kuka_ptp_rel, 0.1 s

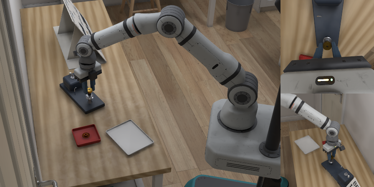R joints 0 43 78 0 59 36, 700 0 92, 1 0 -100, -59 -81 0, 27. Torso joints 438. Camera 166 1500 1356, 16 -76 -63, -98 -21 1

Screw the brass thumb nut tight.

PTP_REL {A1 -0.02, A2 -0.01, A3 0.02, A4 -0.05, A5 -0.03, A6 12.79}
GRIP(17.0)
